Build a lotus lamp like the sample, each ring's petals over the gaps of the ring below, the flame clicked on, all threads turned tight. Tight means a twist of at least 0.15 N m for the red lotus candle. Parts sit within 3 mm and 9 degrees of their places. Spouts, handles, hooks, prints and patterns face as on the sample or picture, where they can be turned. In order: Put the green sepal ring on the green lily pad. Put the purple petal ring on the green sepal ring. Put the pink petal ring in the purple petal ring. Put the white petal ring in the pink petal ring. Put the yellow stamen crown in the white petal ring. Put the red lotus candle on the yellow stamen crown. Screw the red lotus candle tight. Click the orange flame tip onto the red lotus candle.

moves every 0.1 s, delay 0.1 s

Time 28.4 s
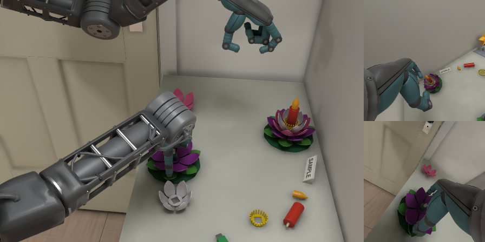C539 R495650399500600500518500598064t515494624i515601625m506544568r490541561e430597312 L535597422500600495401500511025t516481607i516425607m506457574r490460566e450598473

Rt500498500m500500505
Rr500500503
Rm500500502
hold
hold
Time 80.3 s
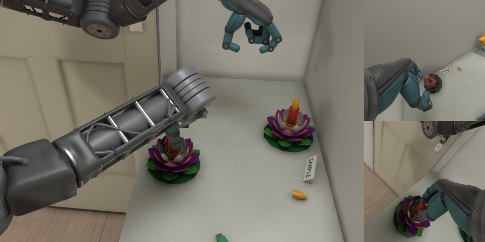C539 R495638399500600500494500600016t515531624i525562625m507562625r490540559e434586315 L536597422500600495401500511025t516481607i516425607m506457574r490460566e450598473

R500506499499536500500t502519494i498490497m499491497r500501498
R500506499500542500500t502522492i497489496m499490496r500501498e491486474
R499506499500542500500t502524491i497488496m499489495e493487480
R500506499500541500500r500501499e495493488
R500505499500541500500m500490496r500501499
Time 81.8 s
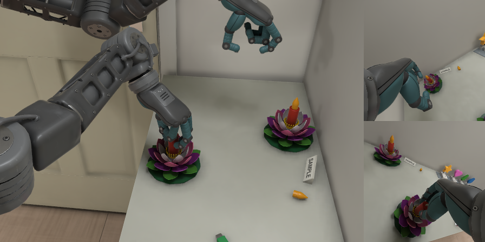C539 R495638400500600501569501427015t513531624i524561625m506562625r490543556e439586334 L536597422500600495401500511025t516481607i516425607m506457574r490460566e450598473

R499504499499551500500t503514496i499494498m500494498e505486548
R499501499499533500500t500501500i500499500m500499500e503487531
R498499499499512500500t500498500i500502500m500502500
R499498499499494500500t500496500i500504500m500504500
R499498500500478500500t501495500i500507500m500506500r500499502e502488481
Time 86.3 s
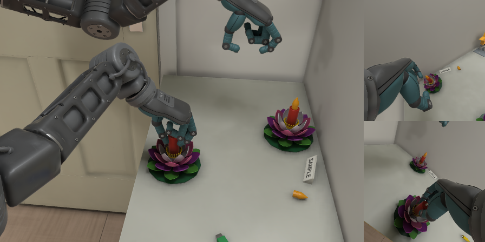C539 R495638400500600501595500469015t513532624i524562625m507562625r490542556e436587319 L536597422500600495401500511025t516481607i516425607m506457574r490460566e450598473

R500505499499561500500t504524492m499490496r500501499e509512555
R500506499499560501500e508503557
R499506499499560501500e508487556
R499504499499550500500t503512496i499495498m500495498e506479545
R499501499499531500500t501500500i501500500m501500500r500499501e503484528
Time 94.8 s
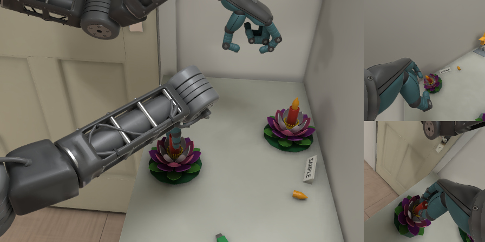C539 R496638399500600500485500599015t514532624i525562625m506563625r490541557e435587318 L535597422500600495401500511025t516481607i516425607m506457574r490460566e450598473

R500501500500503500500
R500504500500509500500
R500506500500518500500
R500506500500530500500
R499505500499539500500
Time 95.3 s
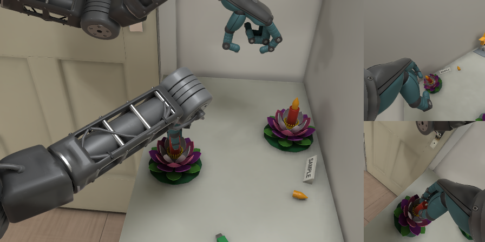C539 R496638399500600500515500599015t514532624i525562625m505562624r489542556e433587312 L535597422500600495401500511025t516481607i516425607m506457574r490460566e450598473

R499505500499543500500
R499505501500543500500t504524491i496487495r500501500
R500505501500542500500e495497490
R500505501500542500500
R500505501500544500500
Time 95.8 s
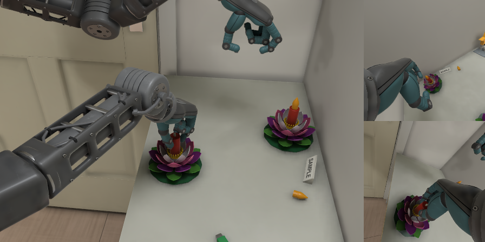C539 R496638399499600500577500564015t514531624i523562625m505562624r489543556e431584305 L535597422500600495401500511025t516481607i516425607m506457574r490460566e450598473

R500505500500546499500
R500505500499551500500
R501505501499556500500e513507533
R501505501499560500500e515507543
R501505500499560499500e514508549
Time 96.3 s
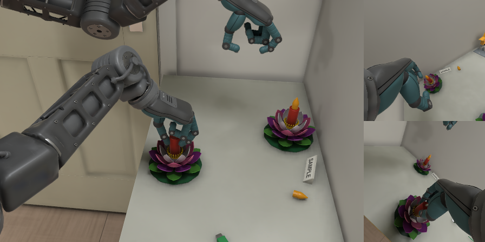C539 R496638399499600500599501489015t513531624i523561625m505562624r489543556e435587317 L535597422500600495401500511025t516481607i516425607m506457574r490460566e450598473

R501505500499561500500e511511555
R501505500499561500500e508508557
R501505500499560500500e508494558
R500504500499557500500t505519494i499491497m501493498e507480553
R500502500499540500500t502507498i500497499m500497499e504480537
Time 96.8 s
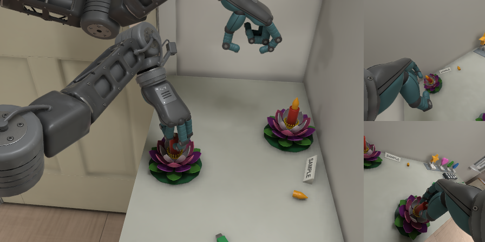C539 R496639400500600500543500410015t512531624i523561625m505562624r489543556e440585343 L536597422500600495401500511025t516481607i516425607m506457574r490460566e450598473

R500499500499520500500t501499500i500501500m500501500
R500498500500500500500t501496500i499503500m499502500e502489501
R500498500500486500500t501495500i499505500m500504500e502487487
R500498499500467500500t502494500i500506500m501506500r500498504
R499499499500452500500t502496500r500499505
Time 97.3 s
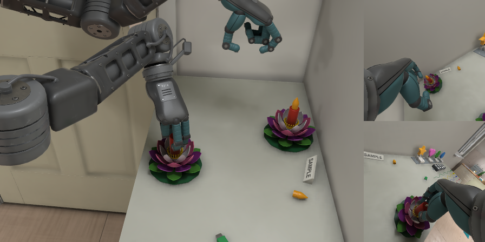C539 R497638400500600500547500411026t513526624i523567625m505567625r489543557e441579343 L536597422500600495401500511025t516481607i516425607m506457574r490460566e450598473

R498500498500445500500t501499500i501502500m501501500r500499505
R499500498500443500500t501500500r501499505
R500500499500443501500r501499505
R500500500500443501500r500499504e487494453
R500500500500443500500
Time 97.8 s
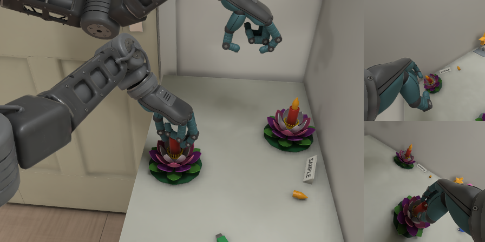C539 R496638399499600499599501489029t515524624i524569625m506568625r490541565e437575318 L535597422500600495401500511025t516481607i516425607m506457574r490460566e450598473

R500500499501444500500e485494462
R500500499501449500500
R502499500501455500500
R502500500501459500500
R502500500501461501500
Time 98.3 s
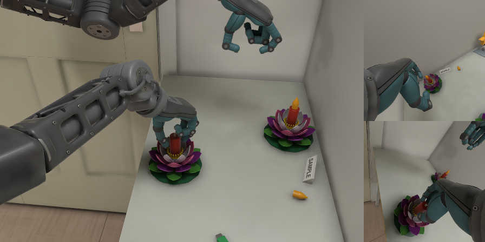C539 R496638399500600500569500572029t515524624i524569625m506568625r490540566e432574305 L536597422500600495401500511025t516481607i516425607m506457574r490460566e450598473

R501500499500462501500
R501500500500461500500
R500500501500459500500e504527516
R500500501500458500500e505535524
R500501501500462500500t500510500i500490500m500491500e506529528
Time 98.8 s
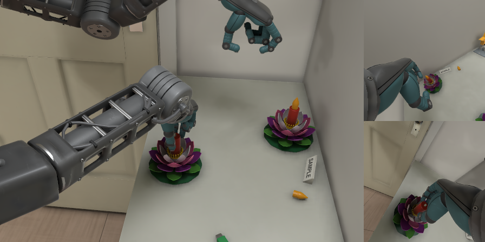C539 R496638399500600499515501599029t515524624i524569625m506568625r490540566e433584311 L535597422500600495401500511025t516481607i516425607m506457574r490460566e450598473

R500501500501470500500t500506499i499498500m500498500
R501499500500480500500t500503500i500497500m500497500
Rt500503499i500498499m500499499
Rt501512497i499492498m500493498r500500498
Rt502521493i498489497m500490496r500500497
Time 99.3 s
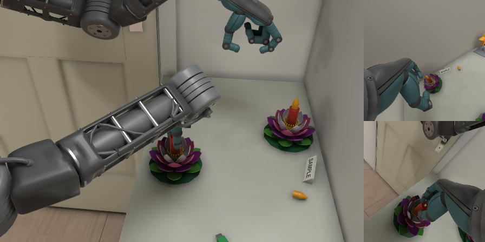C539 R496638399499600500485500599018t515530624i524563625m506563625r490540565e435588319 L535597422500600495401500511025t516481607i516425607m506457574r490460566e450598473

Rt502523492i498489497m499490496
R500501500500501500500m499490496r500500497
R500504500500507500500r500500497
R500507500500515500500
R500507499500528499500r500501497
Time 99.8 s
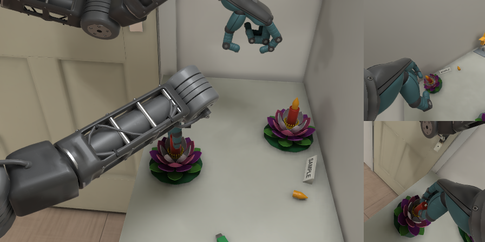C539 R496638399499600500494500600015t515531624i524562625m506562624r490540561e434589316 L536597422500600495401500511025t516481607i516425607m506457574r490460566e450598473

R500507499499539499500
R500506500500544500500
R500506500500543500500i498489496r500501498
R500506500500542500500
R500506500500542500500
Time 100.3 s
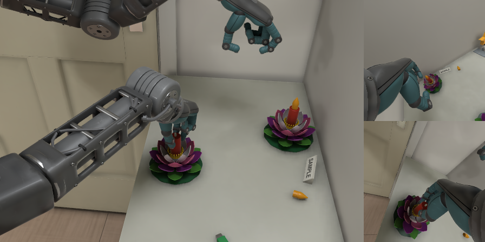C539 R496638399500600500559500581015t515531624i524562625m506561624r490542557e431585306 L535597422500600495401500511025t516481607i516425607m506457574r490460566e450598473

R500506499500544500500i498490497m500492497r500501499
R500506499500545500500
R500506499500550500500
R500506499499556500500
R500506500499559500500
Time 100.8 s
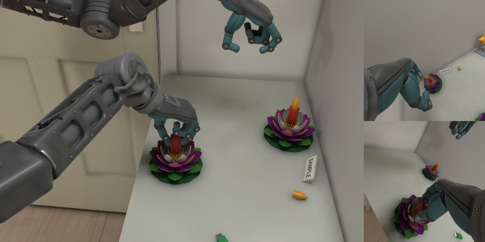C539 R496638399499600501599501513015t515531624i524562625m506561624r490543556e433587312 L535597422500600495401500511025t516481607i516425607m506457574r490460566e450598473

R500506500499560500500
R500506499499561500500e512509554
R500506499499561500500e509508557
R500506499499561500500e508496557
R499506499499559500500t504520494i499492498m500493498e508482555
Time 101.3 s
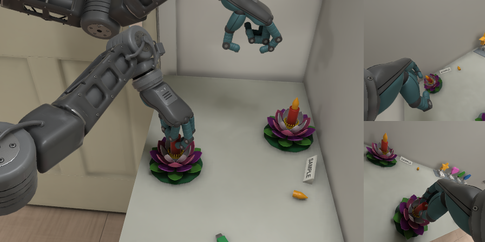C539 R497638400500600501563501422015t513531624i523561625m506562624r490543556e439590337 L536597422500600495401500511025t516481607i516425607m506457574r490460566e450598473

R499503499499544500500t502508498i500497499m500497499e506480541
R499500499499524500500t501499500i500501500m500501500e502487521
R499499499499504500500t501497500i500503500m500502500e501490503
R499499499499489500500t501496500i499504500m500504500e502488490
R500499500500471500500t500497500
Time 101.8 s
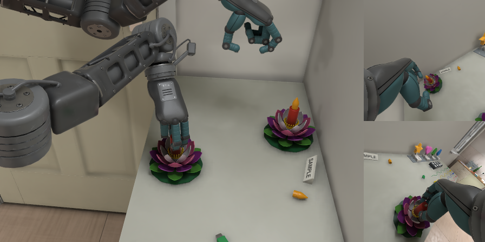C539 R496638399500600500533500406022t513528624i524564625m506564625r490543556e440582346 L535597422500600495401500511025t516481607i516425607m506457574r490460566e450598473

R500499500500455500500i500502500
R500500499500445500500t501499500i500502500m500502500r500498504e497488448
R499500499500443500500t501499500i500502500r500499505
R500500499500443500500i500502501m500502501r500499505
R500500500501443501500t501499501r500499505
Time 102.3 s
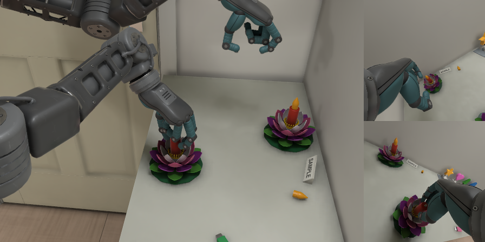C539 R496638399500600499594500466027t514525624i523568625m506568625r490542561e439577323 L535597422500600495401500511025t516481607i516425607m506457574r490460566e450598473

R500500499501443501500i500501500r500499505
R500500499501443500500e485496461
R501500499501448500500
R501499500501454500500
R502499500501458500500
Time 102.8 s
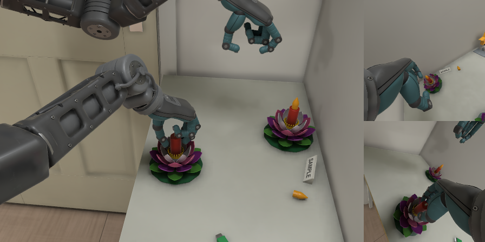C539 R496638399500600499580500560029t515525625i523569625m506569626r490541566e432575306 L535597422500600495401500511025t516481607i516425607m506457574r490460566e450598473

R501500500501460500500
R501500500500462500500
R501500500500462500500
R501500501500460500500
R501500500500458500500e506528523
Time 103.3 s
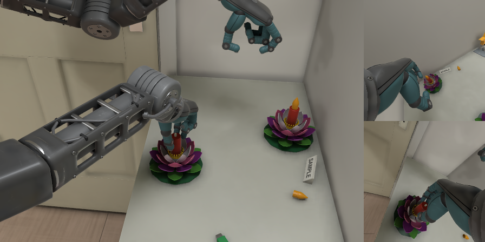C539 R497638399500600500532500595029t515525625i523569625m506569626r490541566e433580308 L535597422500600495401500511025t516481607i516425607m506457574r490460566e450598473

R500500501500460500500t500506500i500492501m501494500
R500501501500468501500i500491501
R501500500500478500500t500506500i500494500m500494500
R501500499500489500500t500502499i500497499m500498499
Rt500510497i499494498m500496498r500500499
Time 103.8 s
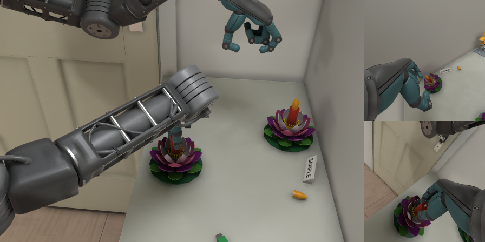C539 R497638399500600500485500599019t515529625i524563626m506563626r490541566e436587318 L535597422500600495401500511025t516481607i516425607m506457574r490460566e450598473

Rt501517494i499490496m500493496r500500497
Rt501518494
Ri498490497m499493497r500500497
Rr500500497
hold
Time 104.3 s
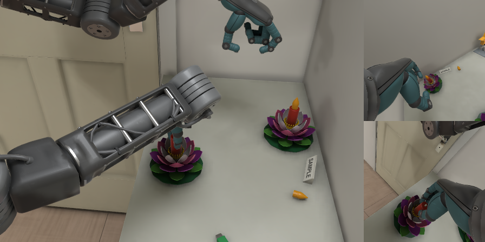C539 R497638399499600500485500599016t515531624i524562626m506563625r490541562e436587318 L535597422500600495401500511025t516481607i516425607m506457574r490460566e450598473

R500502500500505500500r500501497
R501506500500513500500
R500507499499525500500
R500506499499536500500t503519494i498489496m500492497r500501497
R500506499500542500500t503521493i498488496m500491497
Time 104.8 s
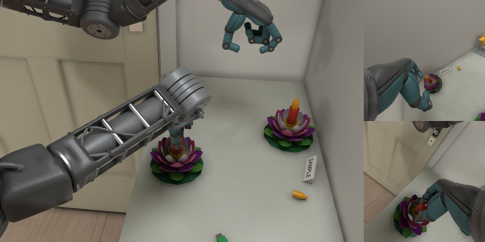C539 R497638399500600499515501599016t514531624i524561626m506562624r490542558e433586312 L536597422500600495401500511025t516481607i516425607m506457574r490460566e450598473

R500506499500543500500t503523492i498487496m500490497
R500505499500542500500r500501499
R500506499499542500500
R500506498499543500500t503524492i497487495
R500506498499545500500
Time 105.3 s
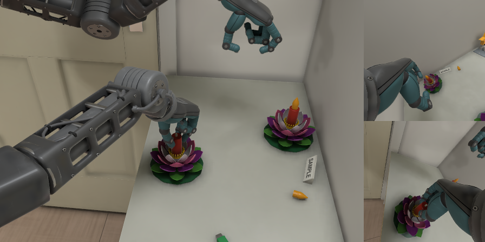C539 R497638399499600500577501564015t514530624i524560626m506561625r490543556e431582306 L536597422500600495401500511025t516481607i516425607m506457574r490460566e450598473

R500506498500548500500
R500506498500554500500
R500506498499559500500
R500506498499561500500e515508546
R500505497499561500500e513508550
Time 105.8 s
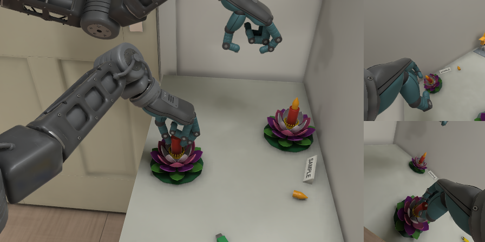C539 R497638399500600501595501469015t513530624i524560625m506561625r490543556e436585319 L536597422500600495401500511025t516481607i516425607m506457574r490460566e450598473

R500505497499560500500e510510554
R500506497498560500500e507508557
R499506498498561501500t505525491i498489496e506492557
R499504498498550500500t503513496i499494498m500496498e505483548
R499501498499531500500t501500500i500500501m500499500e502484527
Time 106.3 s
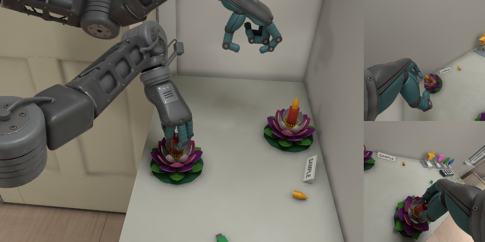C539 R497638399500600500536500407016t513530624i524560625m506561625r490543556e440584345 L536597422500600495401501511025t516481607i516425607m506457574r490460566e450598473

R499499498499509500500t501498500i500502500m500502500
R499498498499493500500t501496500i500504500m500504500e502489494
R499499499500476500500t501495500i500508499m500507500r500499502
R500499500500459500500t501496500i500508500r500499505
R499500500500448500500t501499500i500505500r500499505
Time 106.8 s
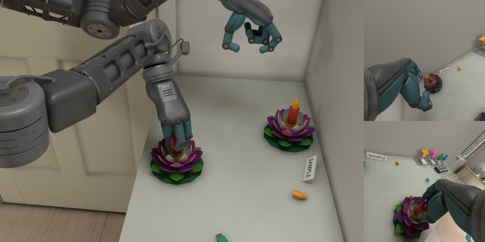C539 R497638399500600500554500416029t514524624i524568625m506568625r490542558e441579340 L536597422500600495401500511025t516481607i516425607m506457574r490460566e450598473

R499500500500444500500t501501500i500501500r500499505
R499500499500443501500r500499505
R500500499500443501500r500499504e488491450
R500499499501443500500r500499503
R500500500501443500500
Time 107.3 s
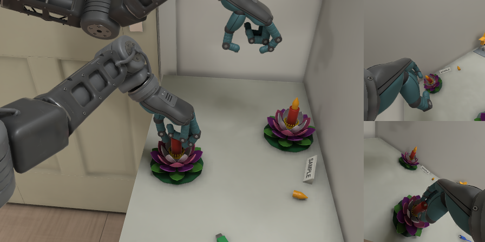C539 R496638399500600499600500499029t515524624i524569625m506569625r490541565e436574315 L535597422500600495401500511025t516481607i516425607m506457574r490460566e450598473

R500500500501446500500e487496469
R501500500501452500500
R502499500501457500500
R502500500501460501500
R502500500500461501500
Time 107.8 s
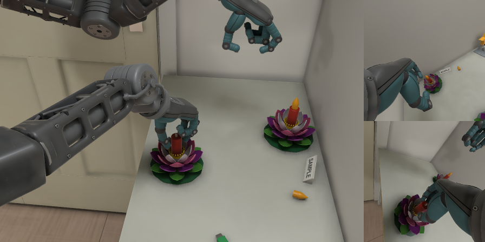C539 R496638399499600500564501577029t515524624i524569625m506569625r490540566e432574305 L535597422500600495401500511025t516481607i516425607m506457574r490460566e450598473

R501499500500462500500
R500500500500461500500
R500500500500459500500e504532519
R501500500501458500500t500506500i500495500m500495500e506535528
R500501500501465500500t501502500i500499500m500499500
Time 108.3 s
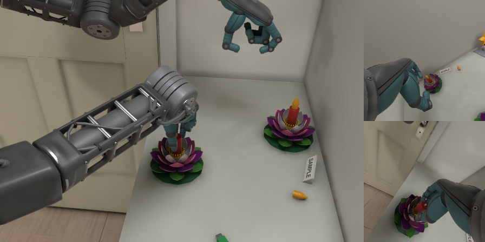C539 R497638398499600500508500600027t515526624i524568625m506568625r490540566e434586313 L535597422500600495401500511025t516481607i516425607m506457574r490460566e450598473

R501500500500475500500t501510498i499496499m500496499r500500498
R501500500499486500500t500504500i500496500m500495500r501500500
Ri500497500m500496500r500500501
Rt500502500i500499500m500499500r500500501
Rt501512496i499496499m500497498r500500498
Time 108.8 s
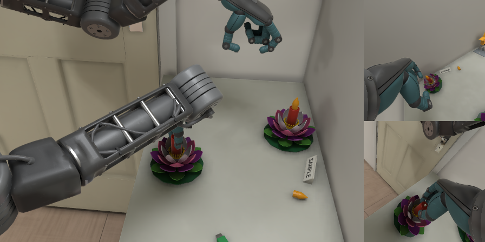C539 R497638399499600500484500599019t515530624i524565625m506564625r490540566e436588319 L535597422500600495401500511025t516481607i516425607m506457574r490460566e450598473

Rt502521492i498492497m499492496r500500497
Rt502521492i498491497m499491496r500500497
Rt502521493i499488497m499489496r500500497
R500501501i499488497m500489496r500500497
Rr500500497
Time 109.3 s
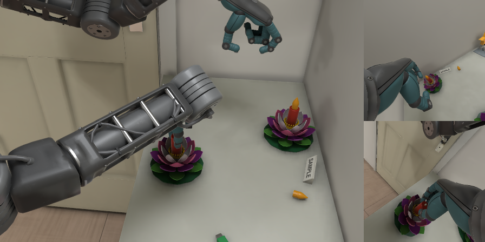C539 R497638399499600500485500599016t516533624i524564625m506564625r490540561e436588319 L535597422500600495401500511025t516481607i516425607m506457574r490460566e450598473

Rt501521492r500501497
hold
Rr500501497
hold
R500503500500504499500
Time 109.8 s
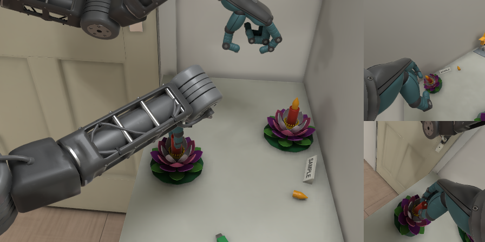C539 R497638399499600499485500599016t516533624i524564625m506564625r490542557e436588319 L535597422500600495401500511025t516481607i516425607m506457574r490460566e450598473

R499506500500510499500r500501499
R499508500500521500500
R499508500500534500500
R499507500500543500500
R499507500500544500500
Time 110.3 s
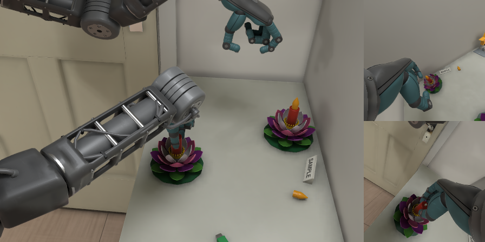C539 R497638399500600500526500596015t515533624i524563625m506563624r490543556e432587309 L536597422500600495401500511025t516481607i516425607m506457574r490460566e450598473

R499507500500543500500e493498485
R499507500500542500500
R499507500500543500500
R500507500500544500500
R500507500500547500500t504521492m500491497
